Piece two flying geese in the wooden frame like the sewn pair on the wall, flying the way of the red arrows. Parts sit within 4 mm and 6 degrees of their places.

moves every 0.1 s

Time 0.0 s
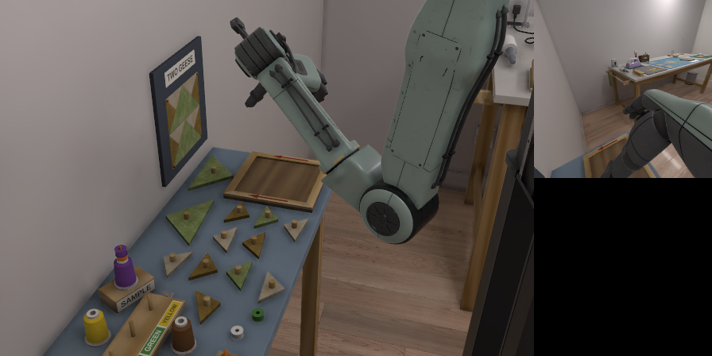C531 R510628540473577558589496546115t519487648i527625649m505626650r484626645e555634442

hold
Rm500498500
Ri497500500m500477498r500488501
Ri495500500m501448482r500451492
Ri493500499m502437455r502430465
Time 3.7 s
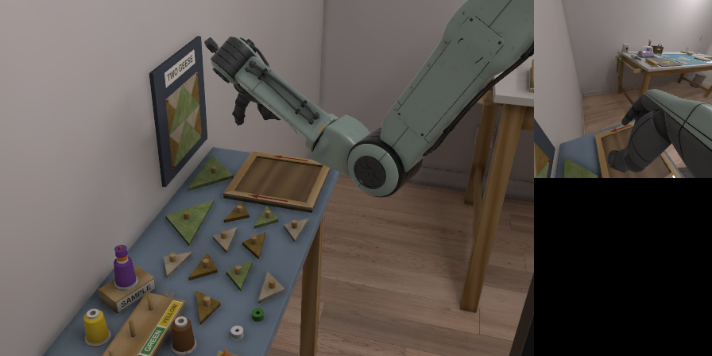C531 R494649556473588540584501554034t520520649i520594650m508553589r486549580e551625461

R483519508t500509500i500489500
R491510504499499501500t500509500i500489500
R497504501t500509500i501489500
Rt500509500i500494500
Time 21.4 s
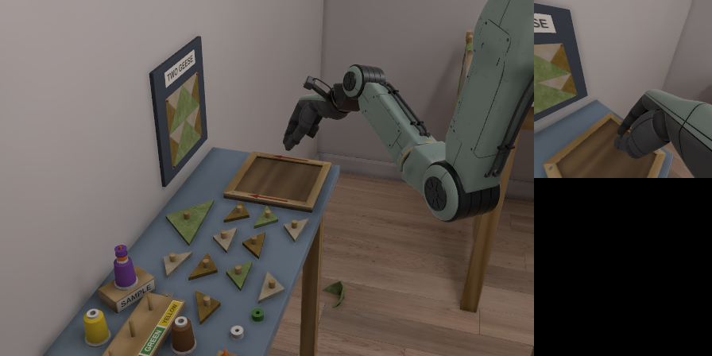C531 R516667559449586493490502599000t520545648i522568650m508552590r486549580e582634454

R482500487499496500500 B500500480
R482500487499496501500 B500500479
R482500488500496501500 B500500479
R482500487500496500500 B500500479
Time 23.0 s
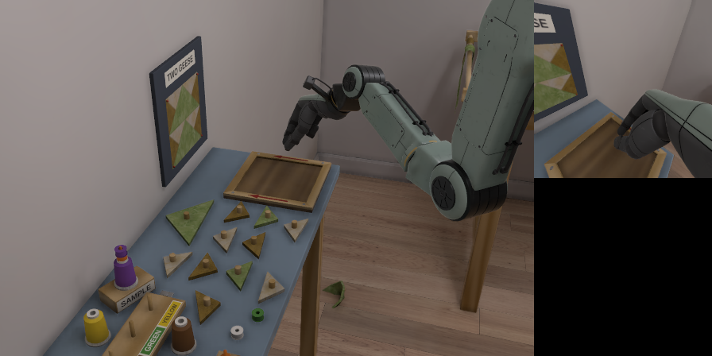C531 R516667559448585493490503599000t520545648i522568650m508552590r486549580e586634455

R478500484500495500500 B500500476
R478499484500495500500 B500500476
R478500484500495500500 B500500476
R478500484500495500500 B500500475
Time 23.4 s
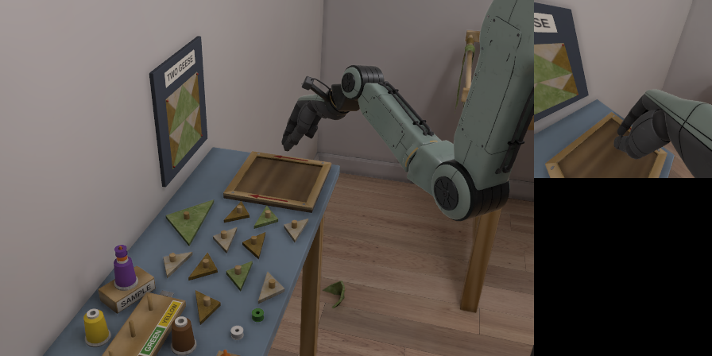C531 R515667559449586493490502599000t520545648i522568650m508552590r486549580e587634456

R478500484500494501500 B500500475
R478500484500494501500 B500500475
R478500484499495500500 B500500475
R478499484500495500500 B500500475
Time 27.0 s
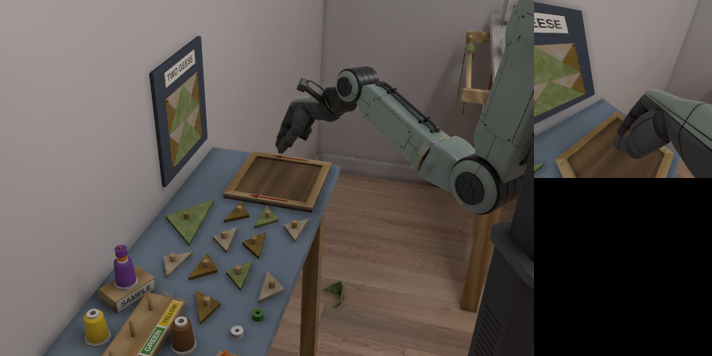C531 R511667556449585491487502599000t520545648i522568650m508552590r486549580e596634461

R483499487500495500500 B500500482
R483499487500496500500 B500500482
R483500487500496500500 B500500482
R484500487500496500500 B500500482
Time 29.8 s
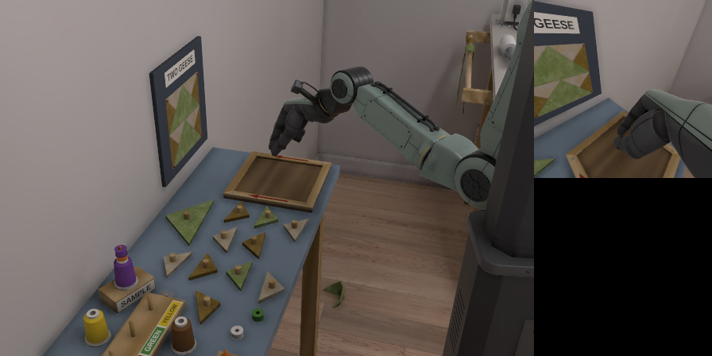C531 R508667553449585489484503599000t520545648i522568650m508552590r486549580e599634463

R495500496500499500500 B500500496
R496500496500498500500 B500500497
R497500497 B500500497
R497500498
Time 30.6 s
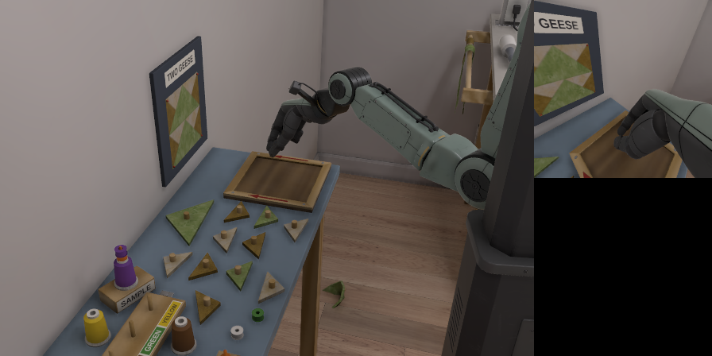C531 R506667552449585489482502598000t520545648i522568650m508552590r486549580e598634463

R499500499
hold
R500499500
hold
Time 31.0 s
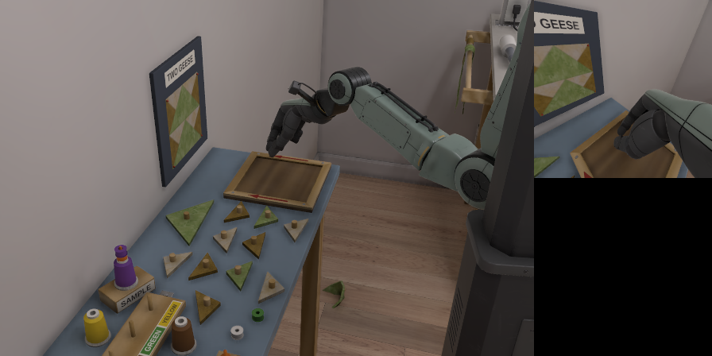C531 R506667551449585489482503598000t520545648i522568650m508552590r486549580e598634463

hold
hold
B502500500
B506500499
B512500497
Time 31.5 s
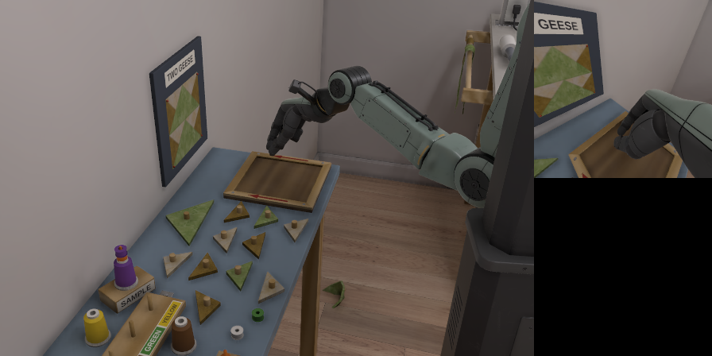C531 R506666553449585489482502598000t520545648i522568650m508552590r486549580e599634465

B519500495
B526500494
B532500493
B538500492
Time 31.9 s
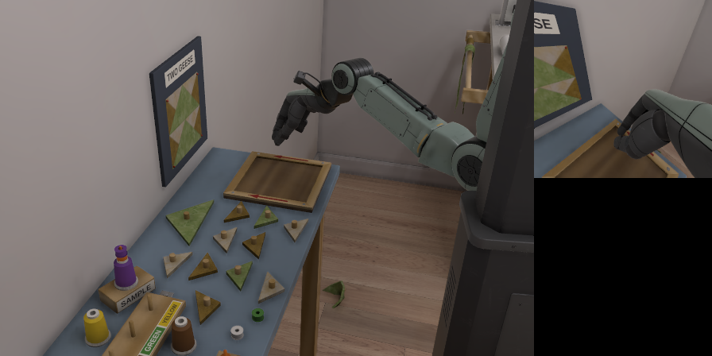C531 R510667567449585490484502599000t520545648i522568650m508552590r486549580e600634475

B543500490
B547499489
B551499488
B555499490
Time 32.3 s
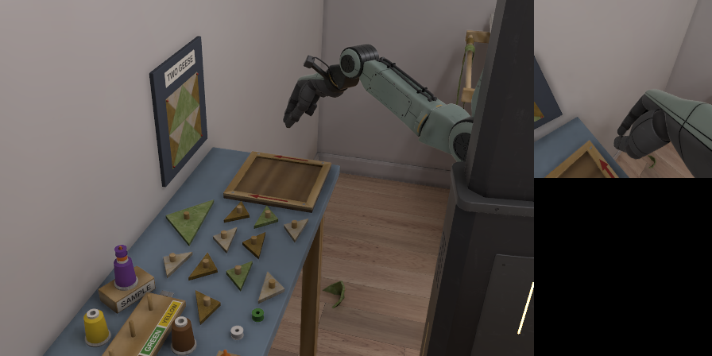C531 R518667592449585491488502599000t520545648i522568650m508552590r486549580e605634496

B558500490
B561499488
B562499486
B563499487
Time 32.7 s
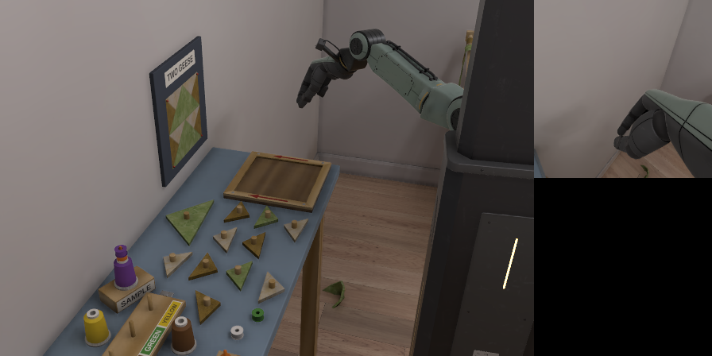C531 R527667619448585493491503600000t520545648i522568650m508552590r486549580e611634523

B563499488
B563499487
B561499488
B559499488
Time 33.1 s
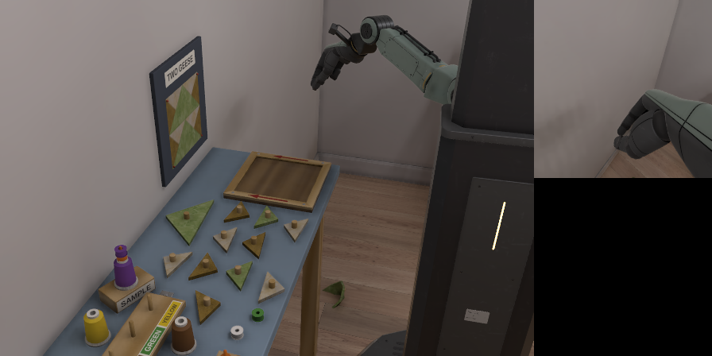C531 R538667650448585495495503600000t520545648i522568650m508552590r486549580e619634550

B557499489
B554499490
B549500490
B545500491
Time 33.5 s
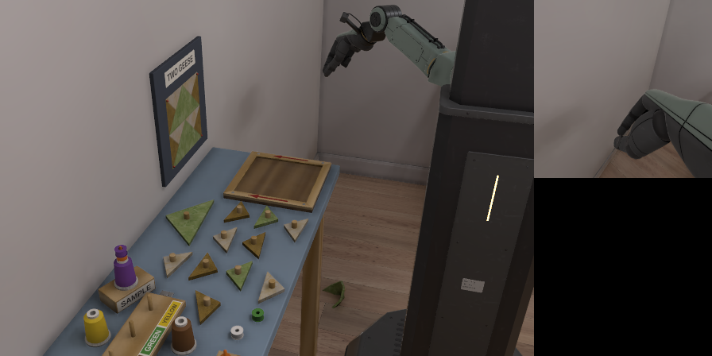C531 R550667679448585497499503600000t520545648i522568650m508552590r486549580e626634574

B540500491
B535500492
B529500493
B523500494
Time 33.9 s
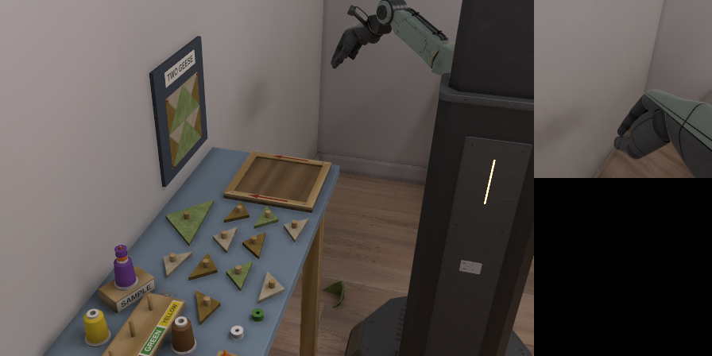C531 R558667695448585498501503600000t520545648i522568650m508552590r486549580e632634589

B516500496
B509500498
hold
hold
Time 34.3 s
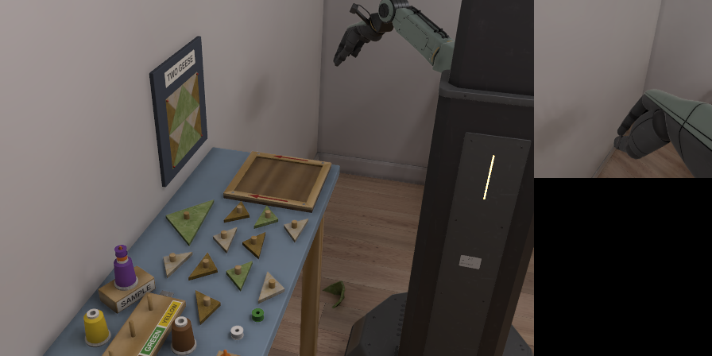C531 R560667698448585498501503600000t520545648i522568650m508552590r486549580e633634594

hold
hold
hold
R501501500501498499500t500497500i500503500
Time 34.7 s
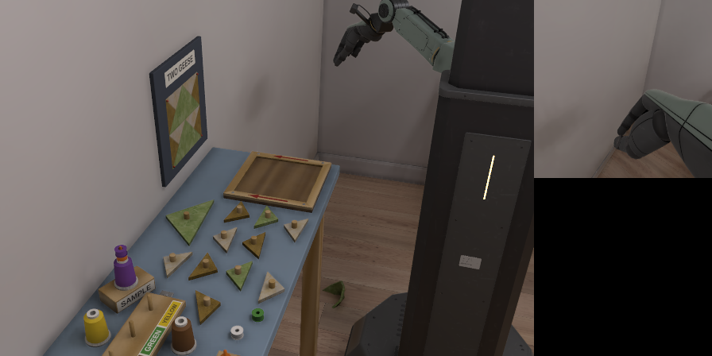C531 R560667698448585499502503600000t520545648i522568650m508552590r486549580e633634594

R501502498503494498500t500493500i499507500
R502506496506488496500t500490500i499509500
R504509495509482494500t500489500i498511500
R505510494510479493500t500489500i498511500
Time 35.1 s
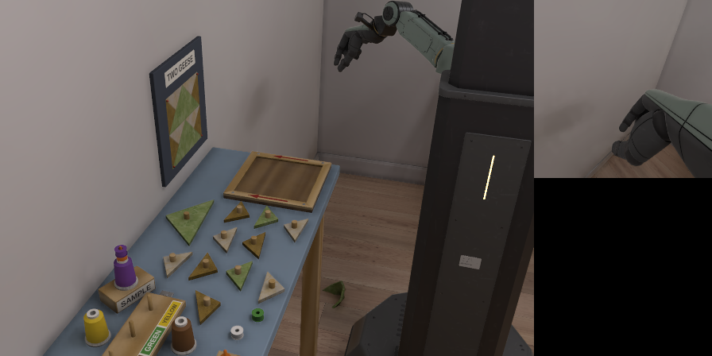C531 R561670696455589497479493598013t519533648i520579650m508552590r486549580e634634592

R505510493511477492500t500489500i499511500
R505511493511476492500t500490500i499510500
R505512492511476492500
R505512492512476492500
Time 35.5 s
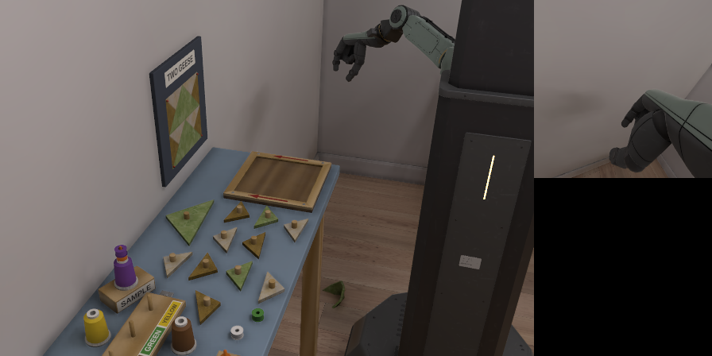C531 R564675693468595499444482581030t519522648i519590650m508552590r486549580e636634592

R505512492512475491500i500501500
R506512491512474491500
R506513490513473491500
R506515490514472490500
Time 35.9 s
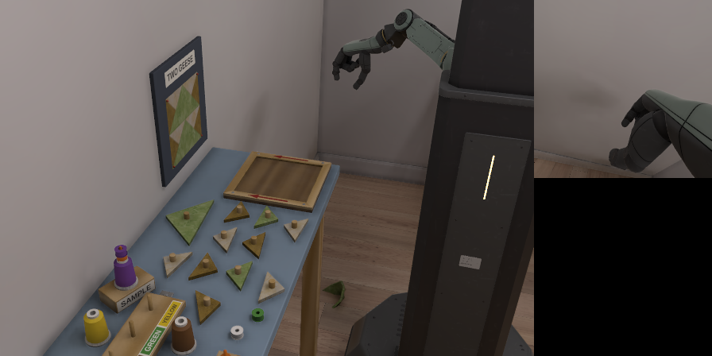C531 R567681689480598508415479548031t519522648i519591650m508552590r486549580e636634593

R506514490514471490500
R506514489513471490500
R507515488513471490500
R507515489513472490500
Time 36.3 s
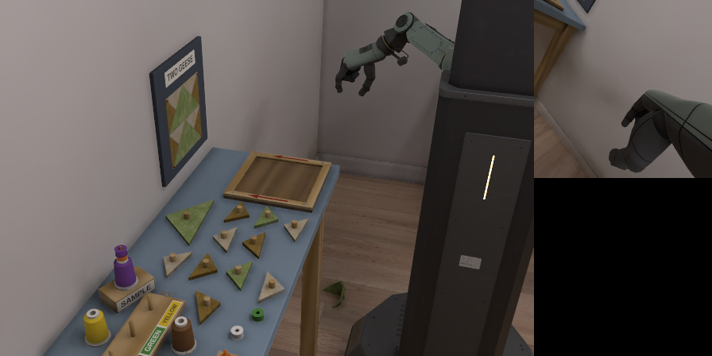C531 R570688684488597522401488502031t519522648i519591650m508552590r486549580e636634595

R507513490512475491500
R506511492510479492500
R504508494506486495500
R502504497503492497500
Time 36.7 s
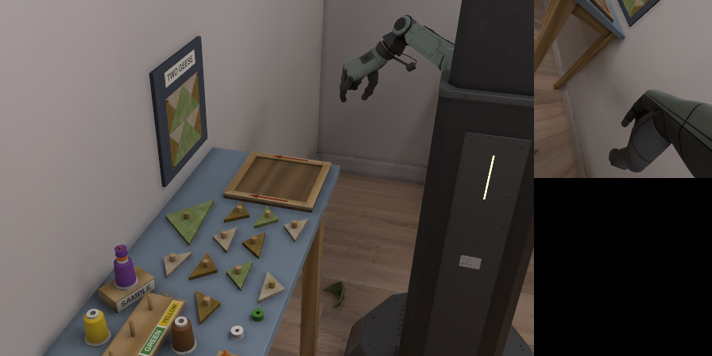C531 R572692682490594532404499474031t519522648i519591650m508552590r486549580e635634595

hold
hold
R500500500500500500500
R500502500
R500505500e500505500
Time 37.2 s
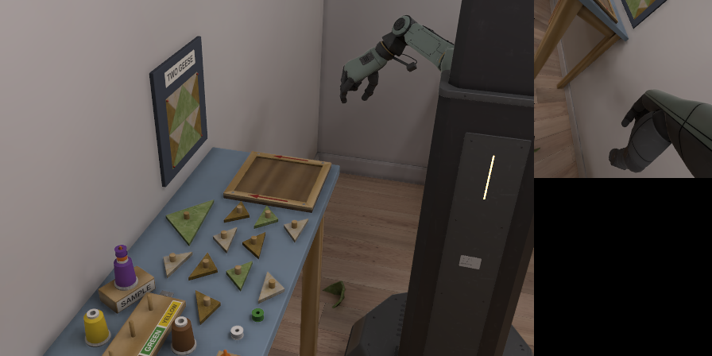C531 R573693681490594533404500472031t519522648i519591650m508552590r486549580e635634595

R500507500e500509500
R500510500e500512500
R500514500e500514500
R500517500e500518500
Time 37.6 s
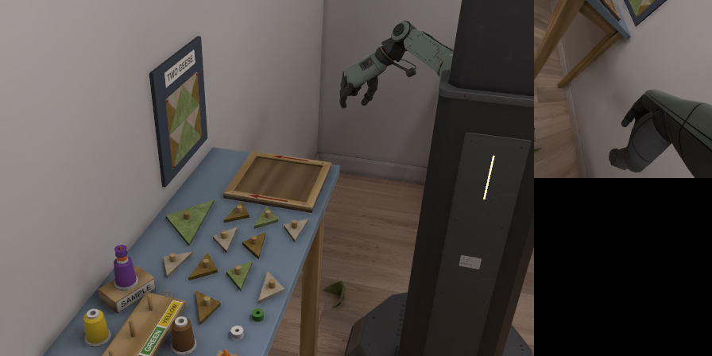C531 R573697681490594533404500472031t519522648i519591650m508552590r486549580e635639595

R500519500e500520500
R500522500e500520500
R500525500e500520500
R500525500e500520500
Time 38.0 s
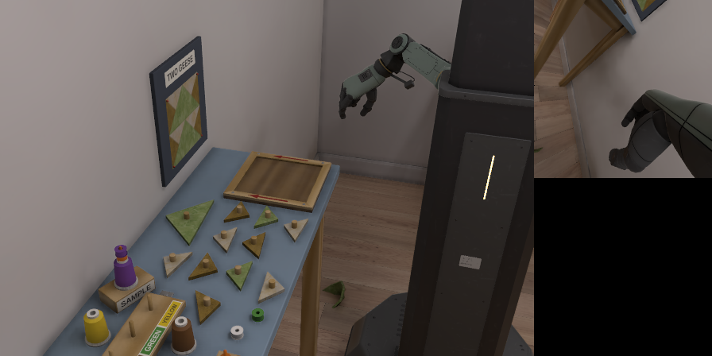C531 R572707681490594533404500472031t519522648i519591650m508552590r486549580e635648595

R500521500e500520500
R500518500e500520500
R500518500e500520500
R500520500e500520500
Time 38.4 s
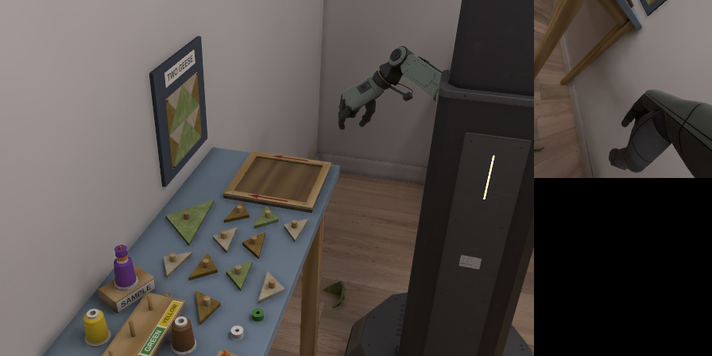C531 R572716682490594533404500472031t519522648i519591650m508552590r486549580e635657595

R500520500e500520500
R500520500e500520500
R500519500e500520500
R500520500e500520500
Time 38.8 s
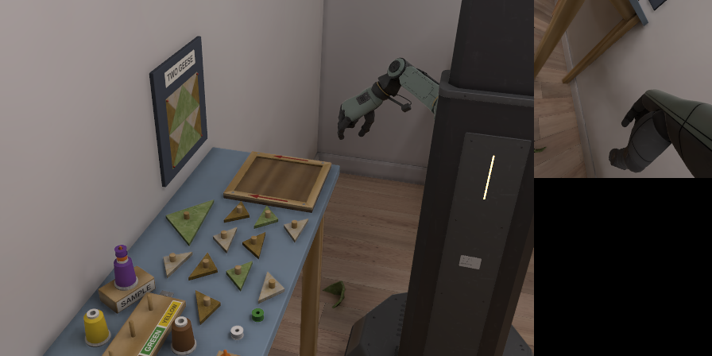C531 R572726682490594533404500472031t519522648i519591650m508552590r486549580e635666595

R500520500e500520500
R500519500e500520499
R500520500e500520500
R500521500e500520500
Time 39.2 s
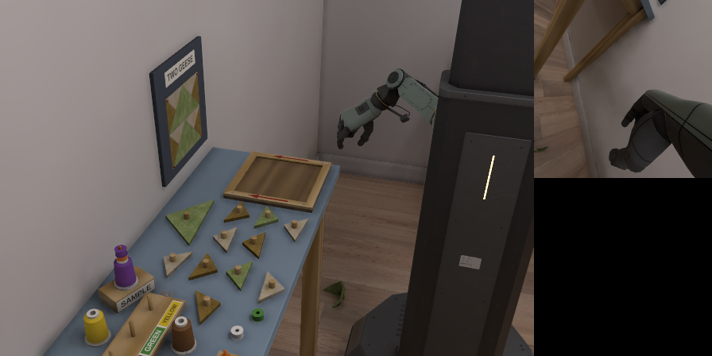C531 R572734682490594533404500472031t519522648i519591650m508552590r486549580e635675595

R500520500e500520500
R500518500e500520499
R500520500e500520499
R500521500e500520500
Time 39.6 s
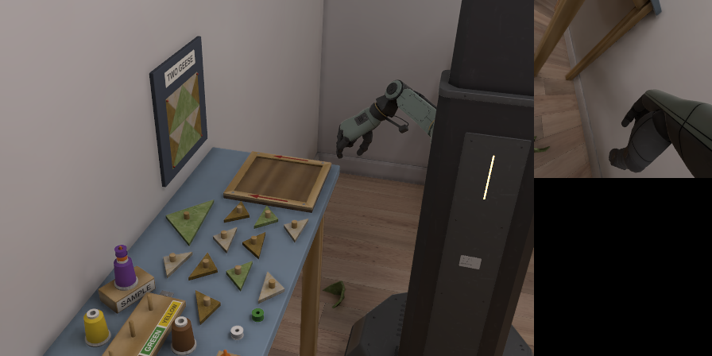C531 R572744682490594533404500472031t519522648i519591650m508552590r486549580e635684595

R500520500e500520500
R500519500e500520499
R500518500e500520499
R501520500e500520500
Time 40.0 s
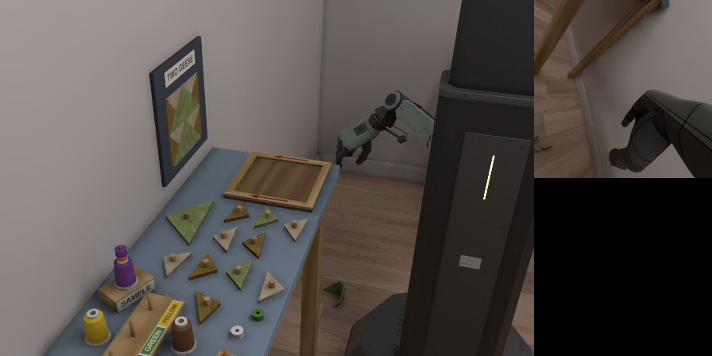C531 R572753682490594533404500472031t519522648i519591650m508552590r486549580e635693595

R501520500e500520500
R500520500e500520500
R500519500e500520499
R500520500e500520500
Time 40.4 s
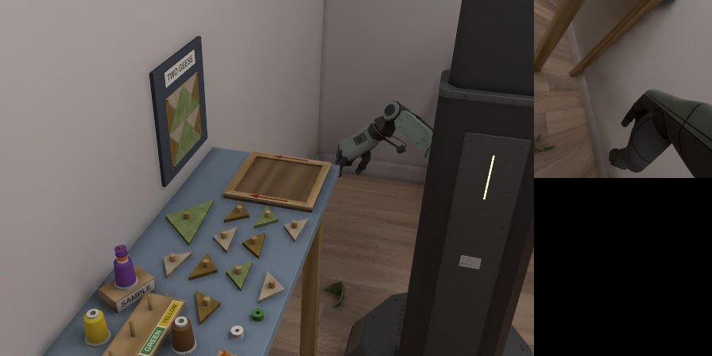C531 R573762682490594533404500472031t519522648i519591650m508552590r486549580e635702595

R500520500e500520500
R500520500e500520500
R500519500e500520499
R500520500e500520499
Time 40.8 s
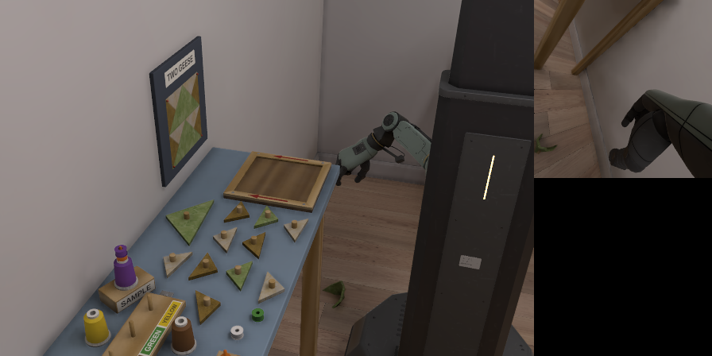C531 R573771682490594533404500472031t519522648i519591650m508552590r486549580e635711595

R500521500e500520500
R500520500e500520500
R500519500e500520499
R500520500e500520499
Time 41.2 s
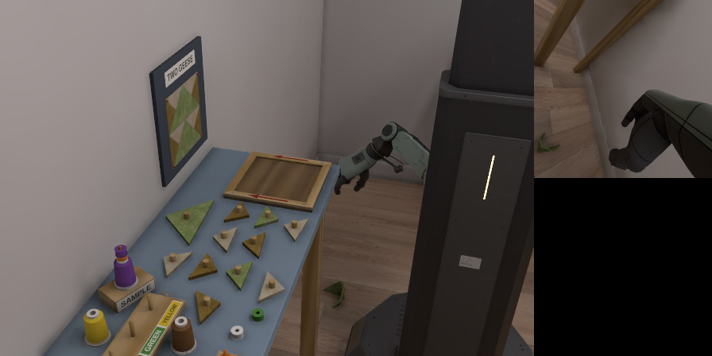C531 R573780682490594533404500472031t519522648i519591650m508552590r486549580e635720595

R500520500e500520500
R500519500e500520500
R500517500e500520499
R500515500e500520499
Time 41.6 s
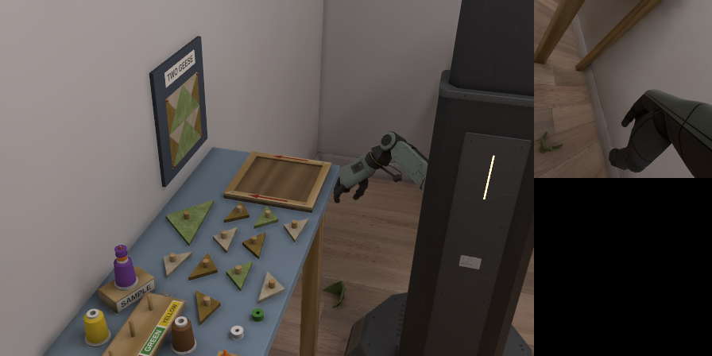C531 R573787682490594533404500472031t519522648i519591650m508552590r486549580e635729595

R500512500e500516499
R500508500e500510499
R500504500e500505500
R500502500
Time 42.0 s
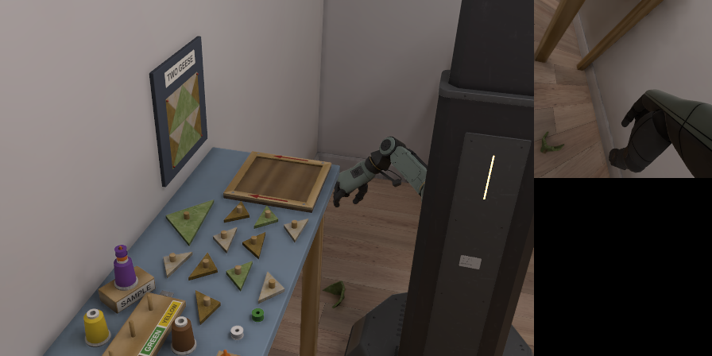C531 R573792682490594533404500472031t519522648i519591650m508552590r486549580e635734595

hold
hold
hold
R500502500
R500505500e500505500
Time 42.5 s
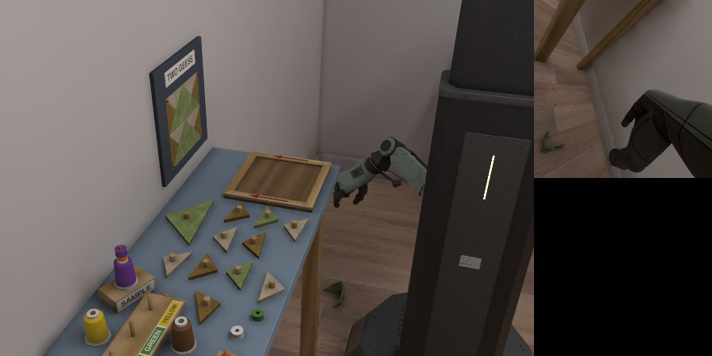C531 R573792682490594533404500472031t519522648i519591650m508552590r486549580e635734595

R500510500e500510499
R500514500e500515499
R500518500e500518500
R500522500e500520500
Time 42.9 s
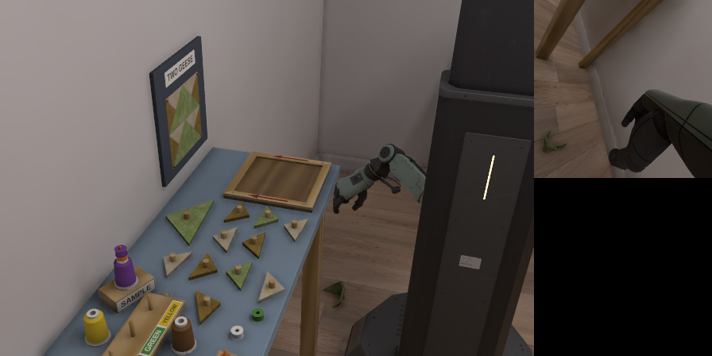C531 R573800682490594533404500472031t519522648i519591650m508552590r486549580e635740595

R500525500e500520500
R500524500e500520500
R500521500e500520500
R500520500e500520499
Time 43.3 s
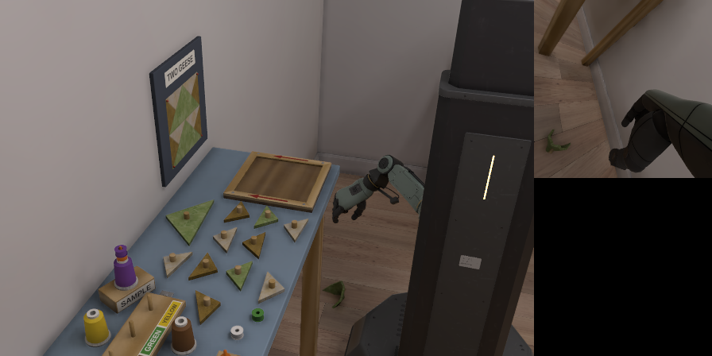C531 R573810682490594533404500472031t519522648i519591650m508552590r486549580e635749596

R500520500e500520499
R500520499e500520499
R500519500e500520499
R500520500e500520500
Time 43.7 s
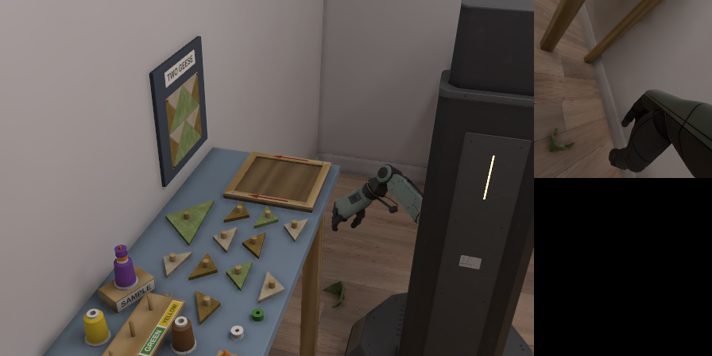C531 R572819682490594533404500472031t519522648i519591650m508552590r486549580e635758595

R500520500e500520500
R500519500e500520500
R500519500e500520500
R500519500e500520500
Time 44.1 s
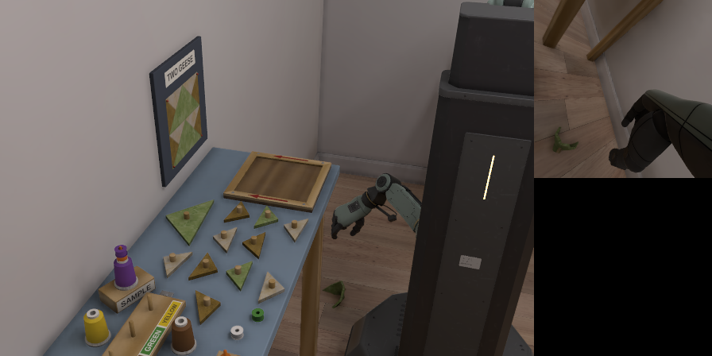C531 R572828682490594533404500472031t519522648i519591650m508552590r486549580e635767595

R500520500e500520500
R500521500e500520500
R500521500e500520500
R500519500e500520500
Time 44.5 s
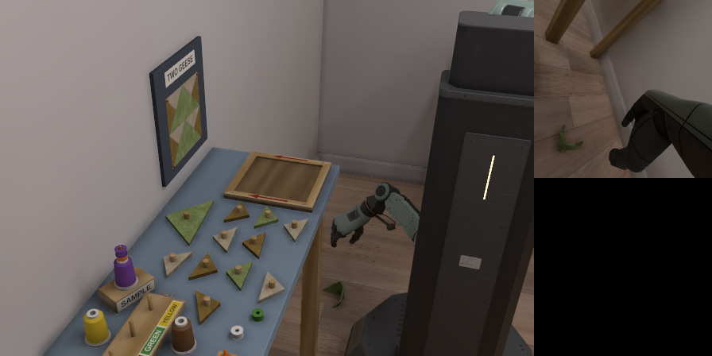C531 R572836682490594533404500472031t519522648i519591650m508552590r486549580e635776595

R500519500e500520499
R500520500e500520499
R500520500e500520500
R500519500e500520500
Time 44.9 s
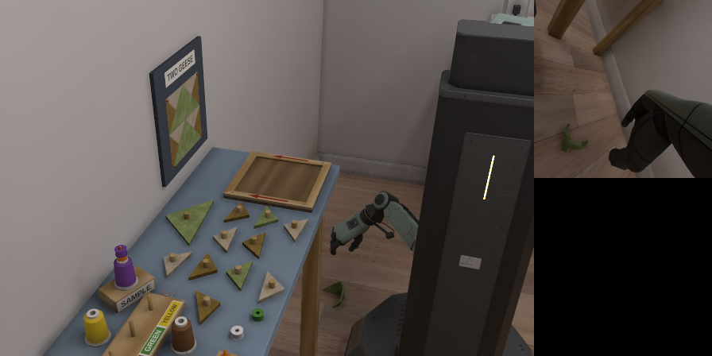C531 R572846682490594533404500472031t519522648i519591650m508552590r486549580e635785595

R500519500e500520500
R500519500e500520499
R500516500e500520499
R500511500e500517499
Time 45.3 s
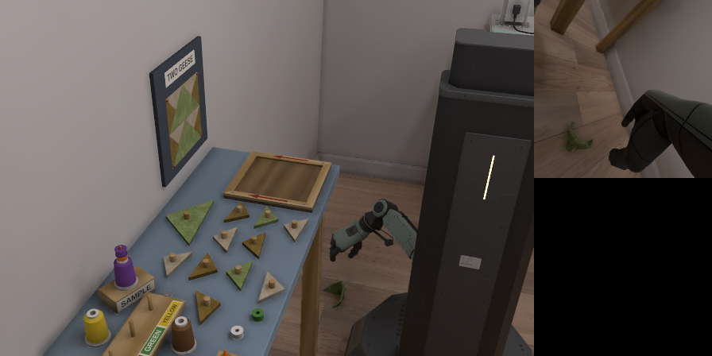C531 R572854682490594533404500472031t519522648i519591650m508552590r486549580e635794595

R500506500e500510500
R500502500
hold
hold
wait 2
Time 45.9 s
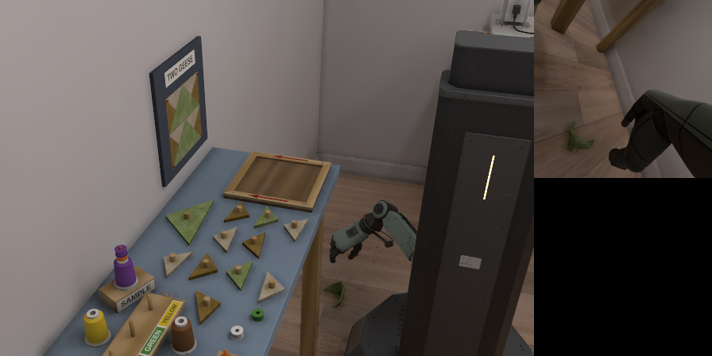C531 R572854681490594533404500472031t519522648i519591650m508552590r486549580e635796595

R500504500t500503500i500498500
R500508500t500505500i500495500
R500516500500500499500
R501525501501500498500t500504500i500496500
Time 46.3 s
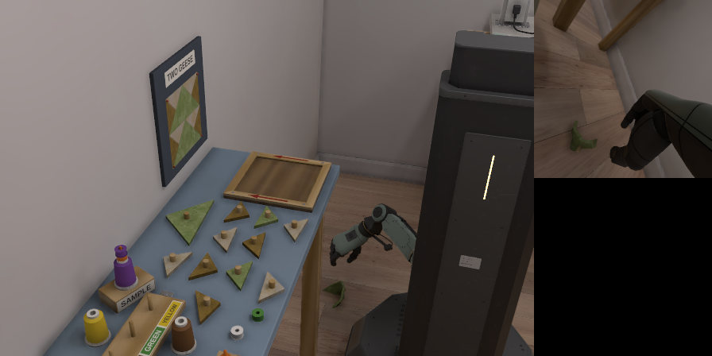C531 R573860682491594533404501472024t519526648i520587650m508552590r486549580e635796596

R501532501t500501500i500498500r500500499
R501536501501499498500t500502500i500497500m500500497r500500497
R501537500501499498500t500501500i500498500m500501500r500499500
R501537500501499498500t500502500i500497500m500501500r500499500
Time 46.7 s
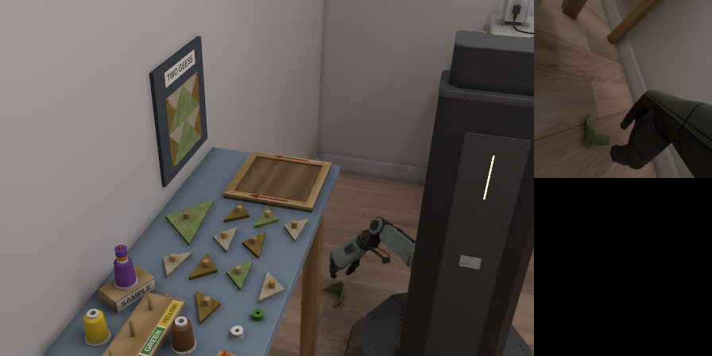C531 R573876682494594534404504471021t520528649i520584650m508553588r487548579e634796599

R501533500501500498500t500503500i500497500m500500498r500500498
R501527500501500498500t500501500i500499500m500500501r500501501
R500518500i500501500
R500509501t500499500r500500502
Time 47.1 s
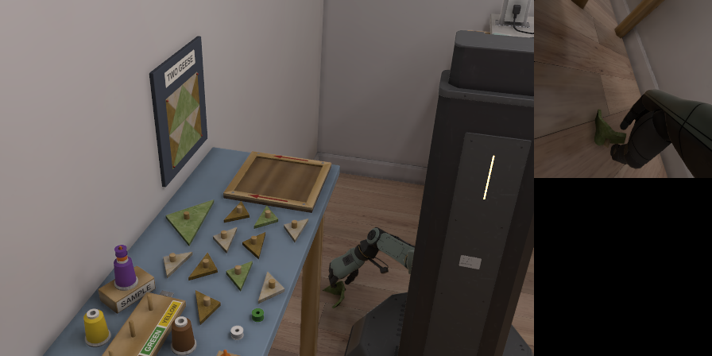C531 R573886682496594535405507471020t520529649i520583650m508553589r487549580e632795603

R500504500
hold
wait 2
Rt500503500i500497500
Rt500505500i500495500
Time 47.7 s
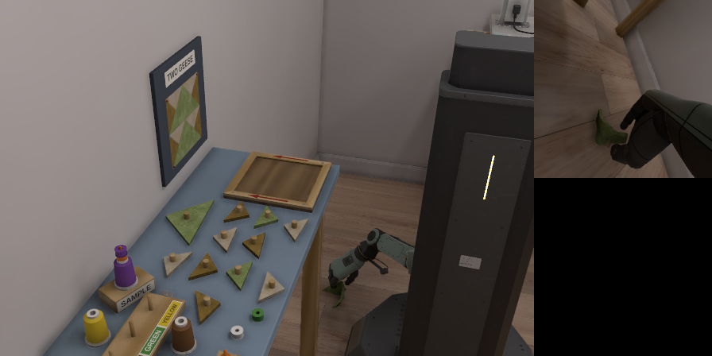C531 R573887682496594535405507471018t520530649i520583650m508553589r487548580e632794603

Ri500495500
Rt500504500i501495500
Rt500504500i501495500
Ri501495500
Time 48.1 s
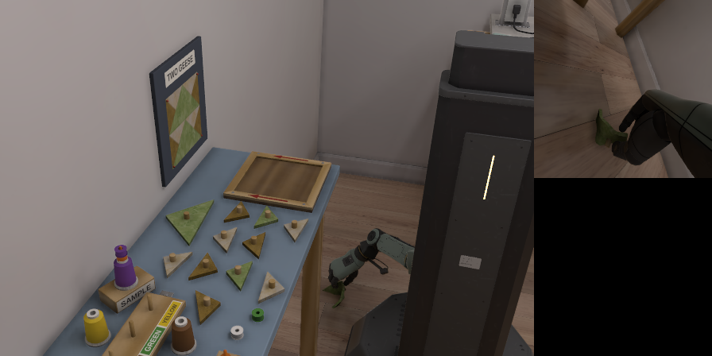C531 R573887682496594535405507471009t520536649i521576650m508553589r487548580e632794603

Rt499503500i500495500
Rt499504500i500495500
Rt500504500i500495500
Rt500504500i500495500
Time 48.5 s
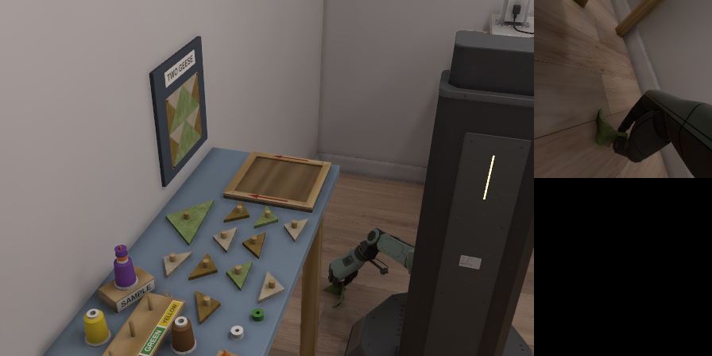C531 R573887682496594535405507471002t519540649i521570650m508553589r487548580e632794603

Rt500504500i500495500
Rt500504500i501495500
Rt500502500i501495500
Rt501503499i501496498m500500499r500500499
